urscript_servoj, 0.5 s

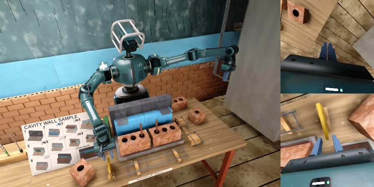R joints 92 26 -116 45 -71 73 16, 622 -288 815, 1 0 -100, 0 -100 0, 34. L joints 127 70 -114 55 93 -106 3, 419 621 1045, -1 0 -100, -36 93 0, 5. Torso joints 326. Base. Camera 1222 -205 1555, -84 19 -51, 27 96 -7
servoj([1.6039, 0.4581, -2.0261, 0.7933, -1.2305, 1.2733, 0.2788]) # right
rq_move(176) # right
servoj([2.2243, 1.2240, -1.9971, 0.9514, 1.6290, -1.8567, 0.0564]) # left
rq_move(244) # left
set_torso([0.326])
set_base([0.000, 0.000, 0.0000])

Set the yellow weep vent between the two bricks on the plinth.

servoj([1.6047, 0.4594, -2.0265, 0.7949, -1.2311, 1.2729, 0.2798]) # right
rq_move(255) # right
rq_move(238) # left
set_base([0.000, 0.000, -0.0001])
